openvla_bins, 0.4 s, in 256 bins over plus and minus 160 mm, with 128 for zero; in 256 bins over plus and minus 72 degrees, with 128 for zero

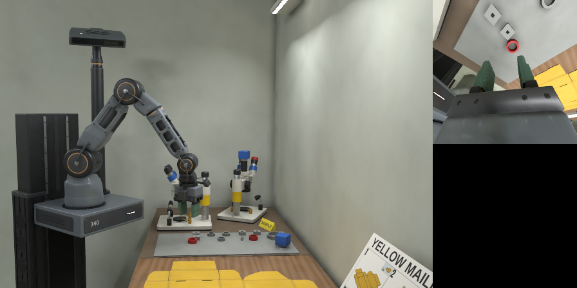R -103 258 1474, 1 99 13, 86 6 -50, 45. Base. Camera 1306, 1 -100 -9

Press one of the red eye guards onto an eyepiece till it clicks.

136 170 122 125 123 129 123 128 128 128
